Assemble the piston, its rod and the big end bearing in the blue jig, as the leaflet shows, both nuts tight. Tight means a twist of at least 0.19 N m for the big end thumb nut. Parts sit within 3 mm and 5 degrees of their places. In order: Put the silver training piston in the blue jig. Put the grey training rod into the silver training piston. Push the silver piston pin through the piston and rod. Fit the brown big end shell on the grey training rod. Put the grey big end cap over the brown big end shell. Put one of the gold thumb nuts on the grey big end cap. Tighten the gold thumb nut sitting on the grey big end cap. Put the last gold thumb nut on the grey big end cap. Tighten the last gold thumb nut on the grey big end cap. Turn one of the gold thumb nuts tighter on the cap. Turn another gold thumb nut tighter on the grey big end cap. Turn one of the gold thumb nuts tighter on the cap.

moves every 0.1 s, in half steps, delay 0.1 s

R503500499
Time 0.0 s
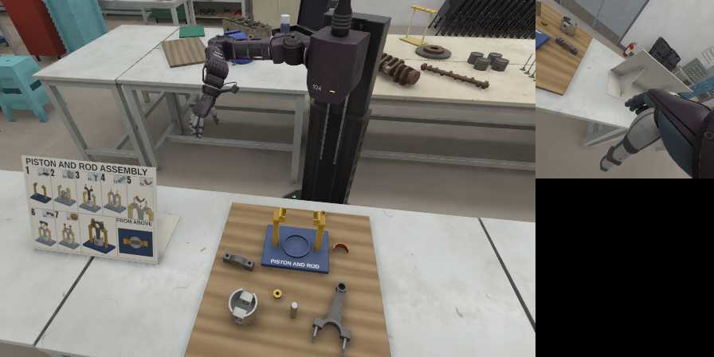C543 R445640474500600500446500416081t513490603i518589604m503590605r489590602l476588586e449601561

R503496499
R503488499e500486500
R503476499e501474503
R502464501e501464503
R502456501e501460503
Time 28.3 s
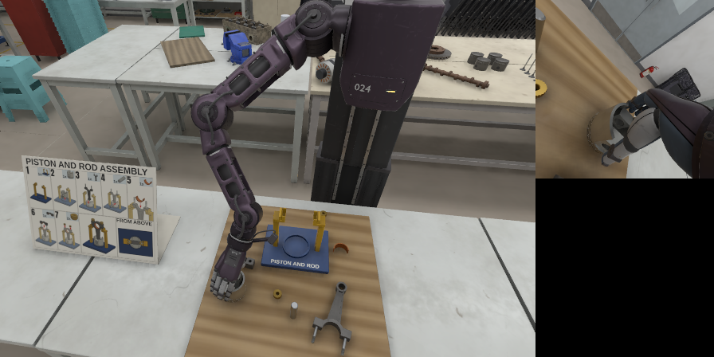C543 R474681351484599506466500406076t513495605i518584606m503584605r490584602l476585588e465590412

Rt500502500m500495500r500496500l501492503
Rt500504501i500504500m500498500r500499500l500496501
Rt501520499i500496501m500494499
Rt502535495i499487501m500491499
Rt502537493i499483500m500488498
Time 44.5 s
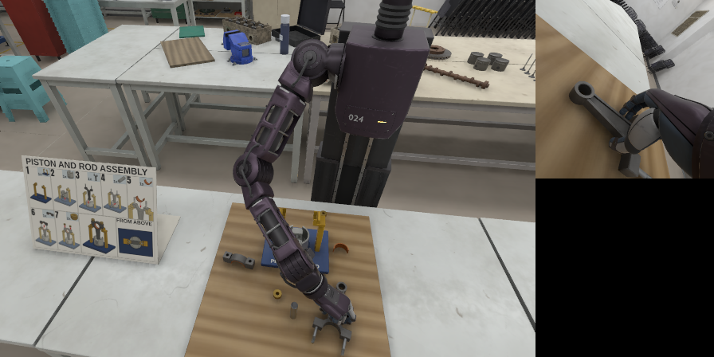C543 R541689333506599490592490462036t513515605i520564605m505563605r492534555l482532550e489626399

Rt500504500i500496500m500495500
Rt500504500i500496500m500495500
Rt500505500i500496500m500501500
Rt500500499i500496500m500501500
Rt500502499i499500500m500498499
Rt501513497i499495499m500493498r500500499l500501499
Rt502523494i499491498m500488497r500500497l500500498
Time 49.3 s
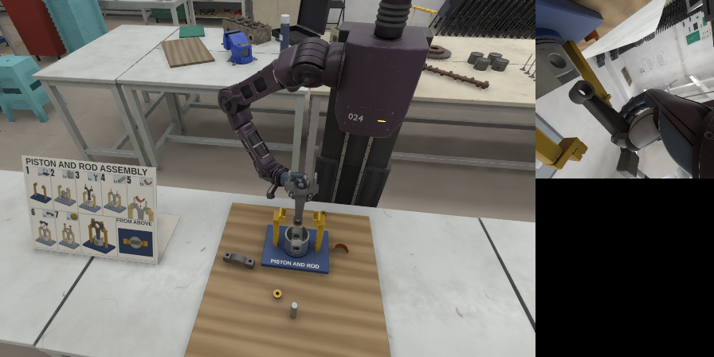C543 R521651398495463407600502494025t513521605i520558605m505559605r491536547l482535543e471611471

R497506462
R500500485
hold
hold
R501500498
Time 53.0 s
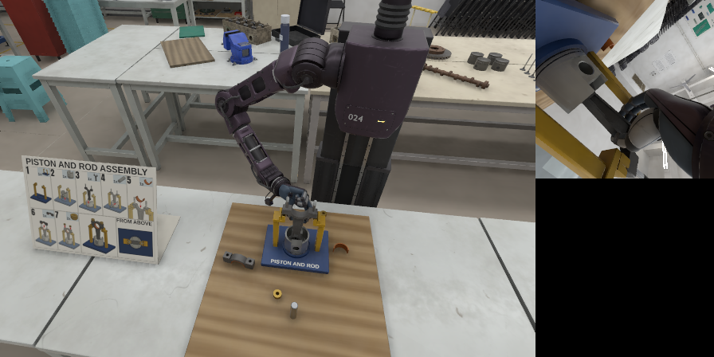C543 R520657386494489401600503493025t513521604i521558605m506559605r491536547l482535543e469611467

R503506497499498497500
R503508497
R503508499500500500500
R503510499
R503510499
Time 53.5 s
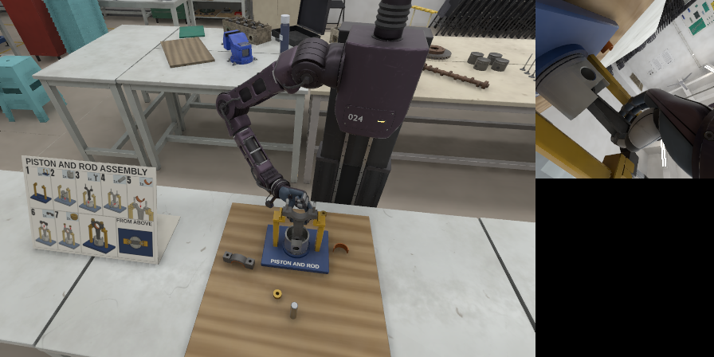C543 R520659386495488401600501494025t513521604i521558605m506559605r491536547l482535543e470613466

R503510499
R501508498
R501504498
hold
hold
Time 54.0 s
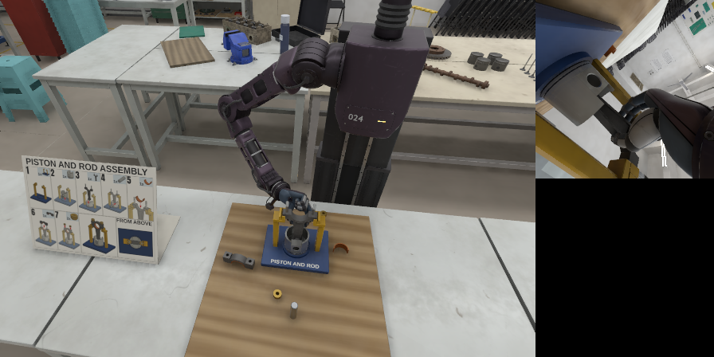C543 R520661386495488401600501494025t513521604i521558605m505559605r491536547l482535543e471615466

R501498498
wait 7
R503500499t500518495i499491498m499490497
Rt500505499i500497499m500497499
Rt500499500i500501500m500501500
Rt500497500i500504500m500503500
R501500498t500495500i500506500m500505500
Rt499494500i499507500m500507500r500500501l501498502
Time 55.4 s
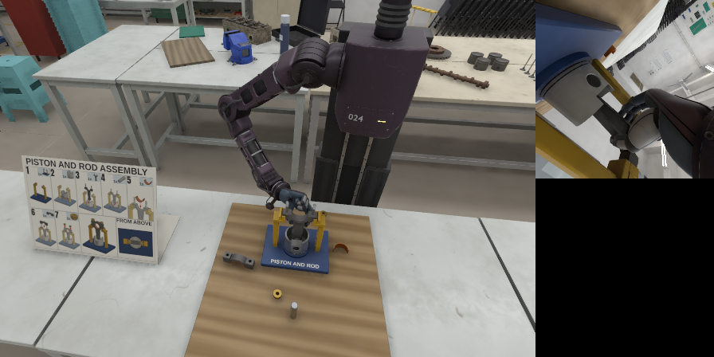C543 R520661386495488401600501494029t513518605i521559605m505561606r491536547l482535543e471615466

Rt499496500i499503500m500503500r500498505l500498505
Rt500499500r500499504l500499503
R502500505r500498504l500500502
R506504531r500498503l501500501
R510506561503500499500t500499500i500501500r500499503
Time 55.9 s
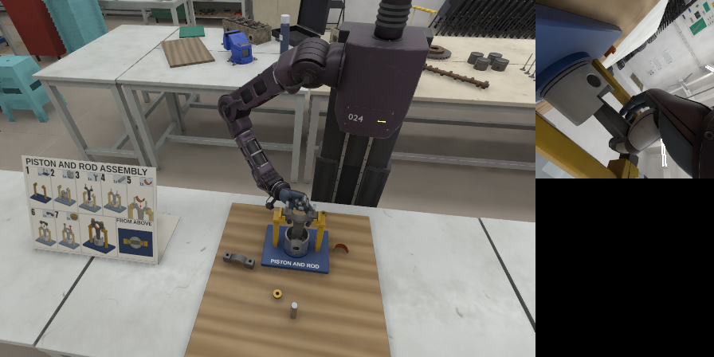C543 R520661387495488401600501494039t513514605i520565605m505565606r491534551l482533546e471614466

R512498586510500493500l500500501
R505478586517498481500l500500501
R485446548521496463500r500501501l500500501
R464420502523498449500l500500501
R453408457523498444500r500500501l500500501
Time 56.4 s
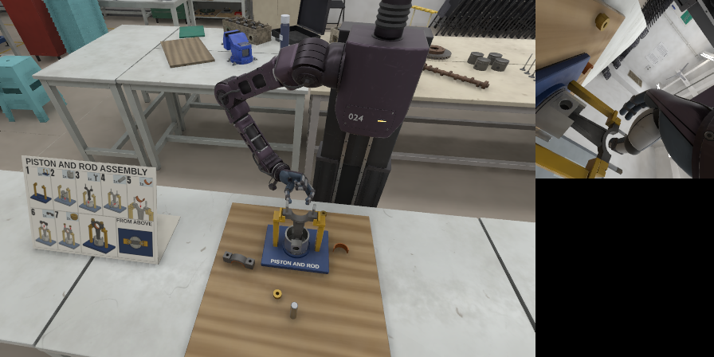C543 R520657405495500400599488495040t513513605i520565605m505565606r491533554l482533548e467604472

R450410430523498444500r500500501l501500501
R452418411526498448500l501500501
R456432397530498452500
R465452388537498457500
R472470382545496463500
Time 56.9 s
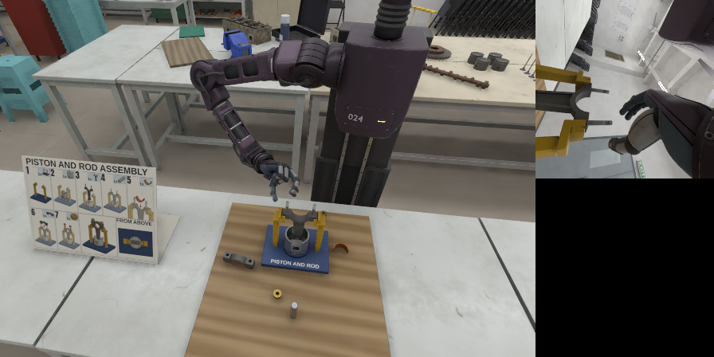C543 R508636386503526404582444488040t513513605i520565605m505565606r491534556l482533550e455586461

R483492381551498468500
R492514387555500474500
R501528404553504484500
R506536419550504492500
R514544425549506493500
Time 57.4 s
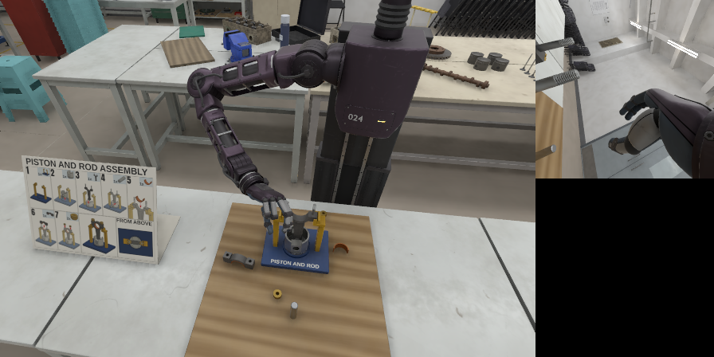C543 R504637358516564425566437460040t513513605i520565605m505565606r491534556l482533550e454593452

R517558422554510496500
R525570426559512500500
R528578432562516504500
R532580444561518505500
R531578455555520509500
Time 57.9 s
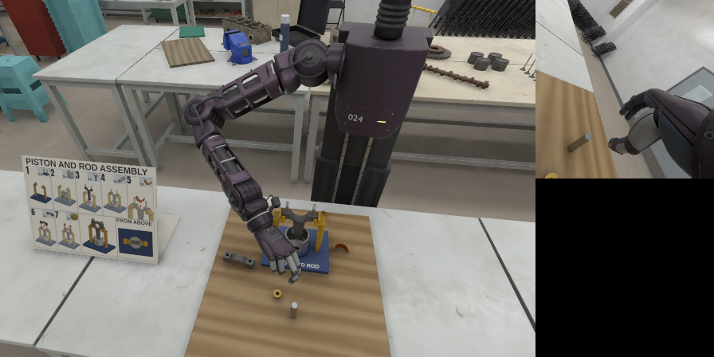C543 R509654340513593466559465427040t513513605i520565605m505565606r491534556l482533550e457602425

R525566468545520512500
R517548481533518510500
R509530491521512507500
R503512497
hold
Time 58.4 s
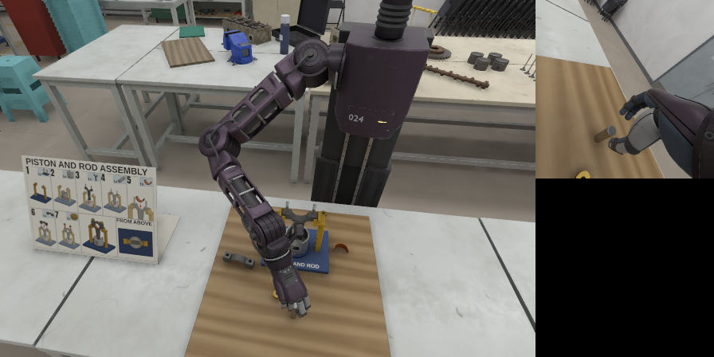C543 R514670333503600501547500412040t513513605i520565605m505565606r491534556l482533550e467611408

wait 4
R504500502
hold
hold
R502498501
hold
R502500501t500505500i500495500m500495500
R504510502
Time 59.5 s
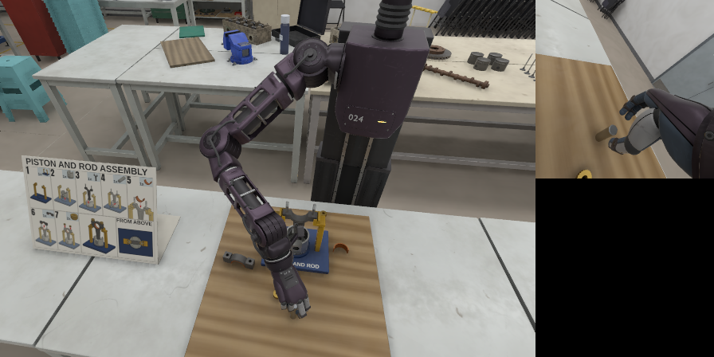C543 R514671333503600502547500411040t513513605i520565605m505565606r491534556l482533550e468611408

R504520502t500505500i500495500m500495500
R504524502t500504499i500498500m500497499
R504522502t500502500i500499500m500499500
R502520501t500505499i500497499m500497499r500500499
R502518501t500500501i500499500m500501500r500500499
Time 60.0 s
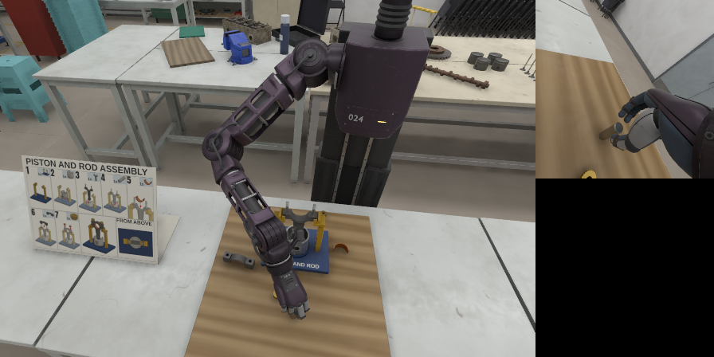C543 R514676334503600502547500411028t513519604i520560605m505559605r491534556l482533550e469613408

R502512501t500499500m500501500r501500500
R502504501r500500501
Ri500501500
Rt500505500i500496500m500496500
Rt500505500m500495500
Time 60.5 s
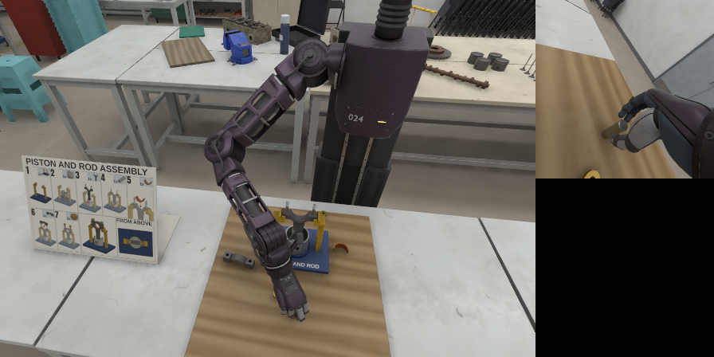C543 R514678334503600502547500412028t513519604i520559605m505560605r492534556l482533550e470614408

Ri500495500m500495500
Rt500504500i500495500m500495500r500500499
Ri500495500m500495500
Rt500503500i500495500m500495500
Rt500499500i500495500m500500499
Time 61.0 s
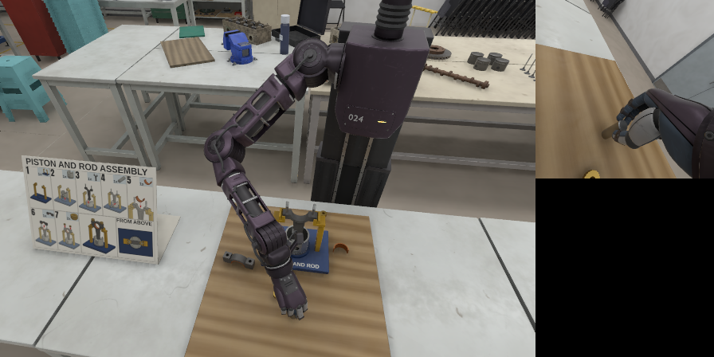C543 R514678333503600502547500411014t513525604i520552605m505552605r492534555l482533550e470614408

Rt500502499i500499499m500499499
Rt501511497i499496498m500495498r500500499l500500499
Rt501517495i499495498m500492498r500500497l500500498
R502498501i499494498
R502486501t501514496m499493497l501500498
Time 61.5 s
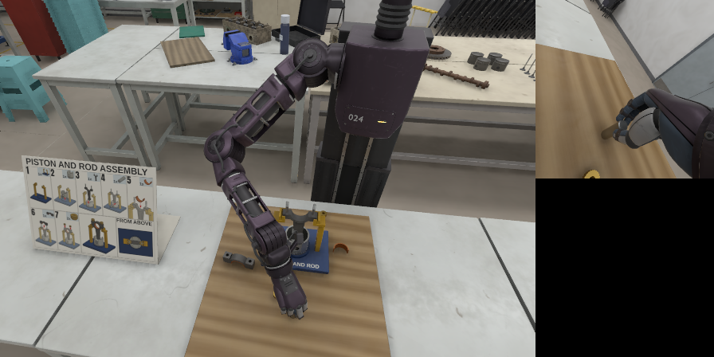C543 R514678334503600502547500411011t513527604i520550605m506551605r492534553l482533548e470614408

R503472499t501513496i498493498r500500498l501501498
R503474499m499492496r500500498
Rt501514495r500500498l500500498
Rt502516494i499492497m500491496r500500498l500500498
Rt502518493i499491496r500500498
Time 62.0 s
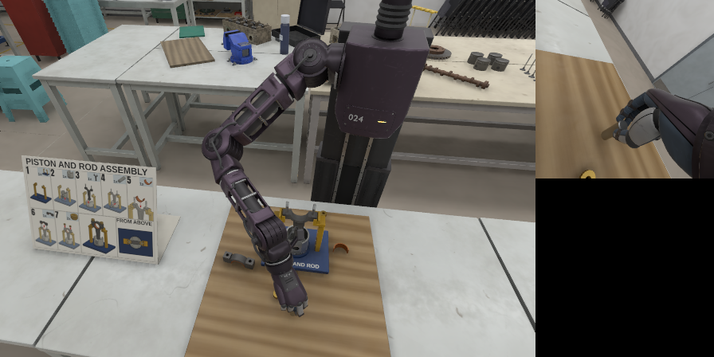C543 R514674333503600502546500411011t513527604i520550605m505551605r492534551l482533545e469613408

R501496503t502519493i498490496m500490495r500501498l500501498
R485484515498500505500r500501498
R464470532496500509500i498491497
R444458552492498514500
R433454566486496518500
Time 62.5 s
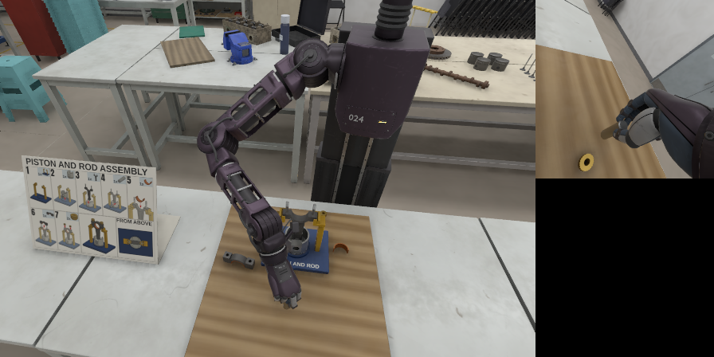C543 R509670338499600499547500412010t513527604i520550605m505551605r492534548l482534543e465610412

R428458577479492521500
R431464585477490522500
R437474586473488525500
R450486583471488526500
R463494573472488523500
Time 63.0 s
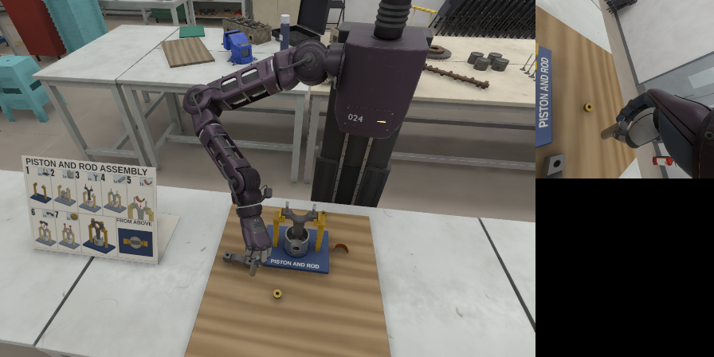C543 R488660360477594474555491417010t513527604i520549605m505551605r492534548l482534543e453594442

R474498563477488522500
R481502553479488521500
R487506549480490520500
R491508549482490520500
R496510549481488522500
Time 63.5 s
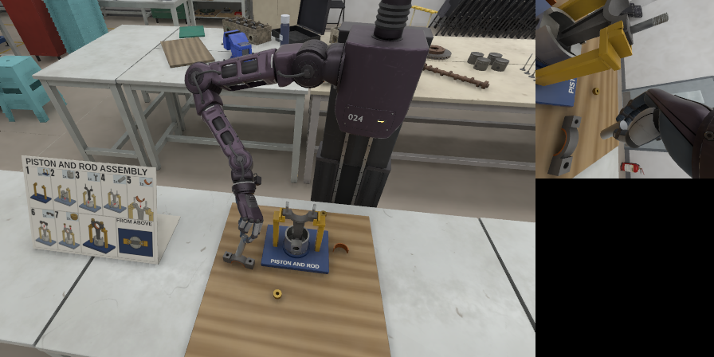C543 R482661374466583455565486425010t513527604i520549605m505551605r492534548l482534543e453587454

R500512553480488526500
R506516560478486530500
R516524571475480537500e509510519
R529530581473476545500e515526524
R546534582473472549500e526546534
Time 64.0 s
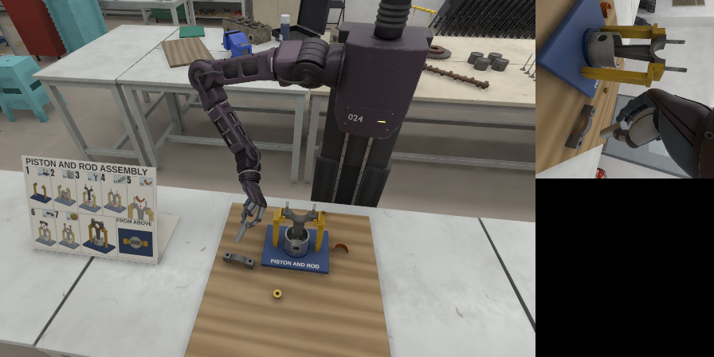C543 R483665390454560434578492438010t513527604i520549605m506551605r492534548l482534543e454586461

R562540582476470553500e537558541
R574540575482468555500e542560539
R584540566486466555500
R590538554491464553500
R594536540494462552500m499489495r500501499l500501499
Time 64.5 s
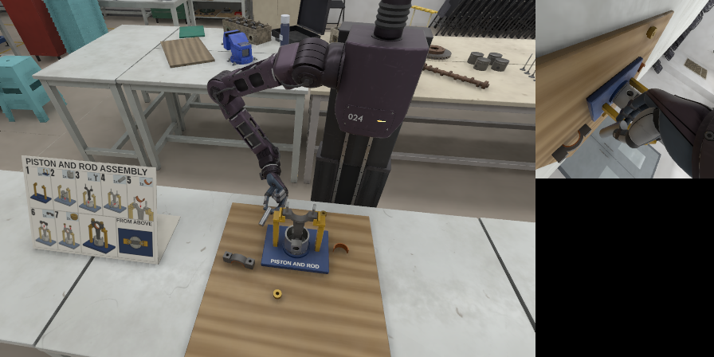C543 R501674410457522413589524462010t513527604i520549605m506551605r492534548l482534543e464600471

R591532521496460549500
R581526506498462543500
R555516485496466533500
R531510470495472522500
R511504474497484512500
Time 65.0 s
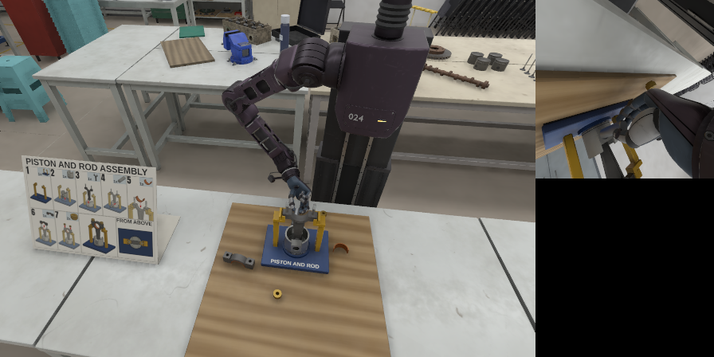C543 R522681412483505402582557489010t513527604i520549605m505550605r492535547l482535542e474611475

hold
hold
hold
R501500498
hold
R500500496
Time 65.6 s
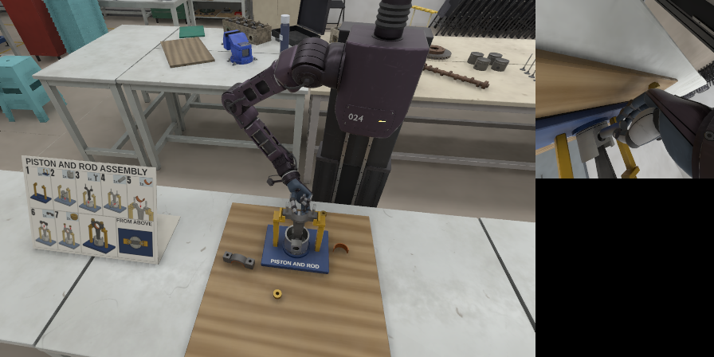C543 R523681410487504401580559492010t513527604i520549605m505550605r492535547l482535542e474612474

Rt501518493r499501500
R502500496
hold
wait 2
R501500498498500499500
R500500496494498499500
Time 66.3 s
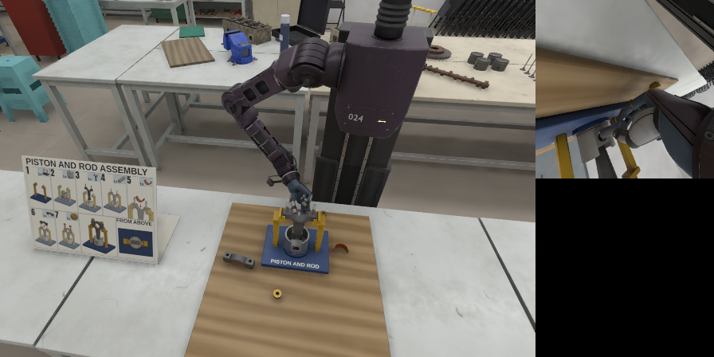C543 R523681410487503401580559492010t513527604i520550605m505550605r491536547l482535542e474612473

R499502493493496501500
R499502493491496500500
R500502491
R499500488496498500500
R499500487
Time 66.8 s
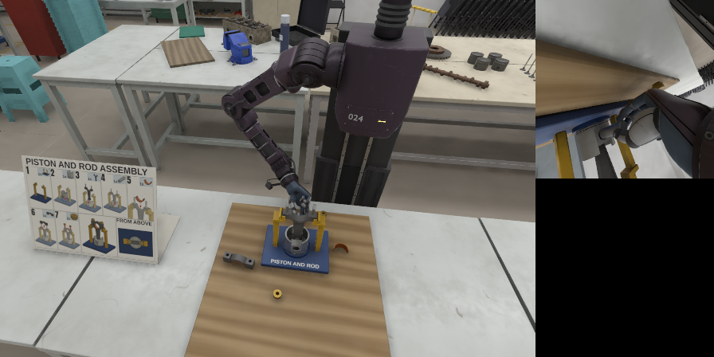C543 R522681408490498401581558490010t513527604i520550605m505550605r491536547l482535542e474613472

R499500487
R501500487
R501498487
R499498487
R499500487
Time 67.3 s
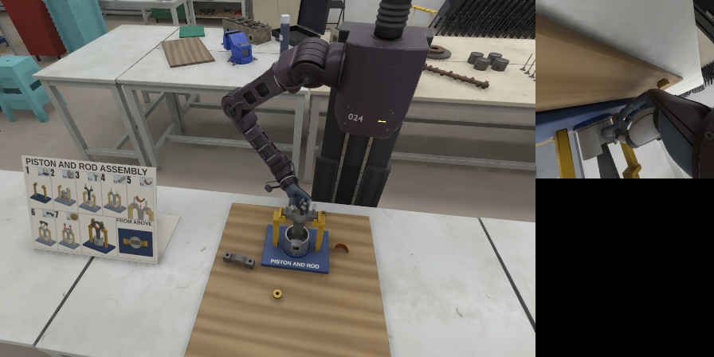C543 R522681405490497401581558490010t513527604i520550605m505550605r491536547l482535542e473614470

R499500487t500518494i499492497m500489494
R499500487
R499500487
R499500487
R499500487
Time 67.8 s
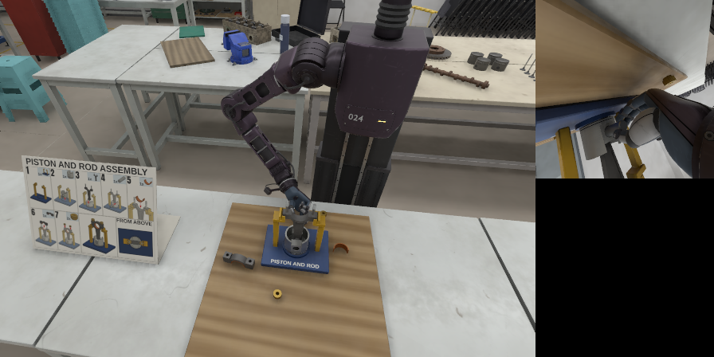C543 R521681402490497401580559490010t512527604i521549605m506551605r491536547l482535542e473615469

R499500487
R500498485
R500498485
R501500487
R500500489t502519493m498488494
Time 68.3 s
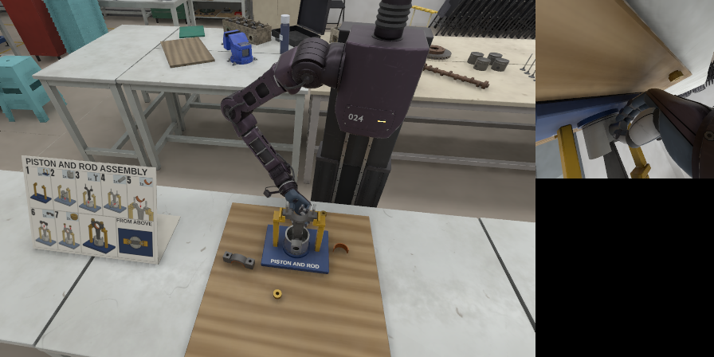C543 R521681399490497401580559490010t512527604i521549605m506551605r491536547l482535542e473616468

R499500488
R500500489
hold
hold
Rt502517494i498494498m500490495
